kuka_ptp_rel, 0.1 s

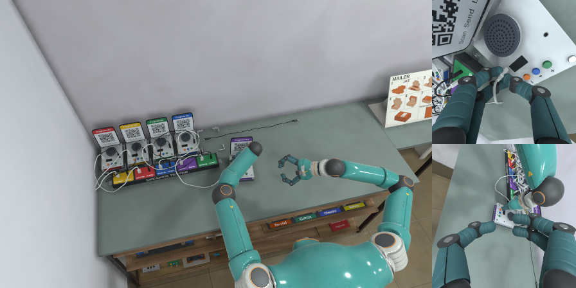R joints 75 64 -40 126 -109 53 -118, 497 -26 245, 45 71 -55, 76 1 65, 25, tips 0 -21 130, 12 21 130, -12 21 131. L joints 106 31 -87 57 -105 82 -98, 666 128 66, 25 29 -93, -81 -46 -36, 0, tips 0 5 141, 12 -9 146, -12 3 143. Torso joints 436. Base. Camera -123 391 1388, 58 -12 -80, -22 -98 -1

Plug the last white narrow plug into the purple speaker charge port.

R: GRIP(25.2)
L: PTP_REL {A1 0.00, A2 0.03, A3 0.01, A4 -0.02, A5 0.00, A6 -0.02, A7 -0.05}
L: SET_thumb({thumb_x 0.0, thumb_y 14.0, thumb_z 5.5})
L: SET_index({index_x 0.0, index_y -12.6, index_z 4.0})
L: SET_middle({middle_x 0.0, middle_y -13.6, middle_z 4.0})
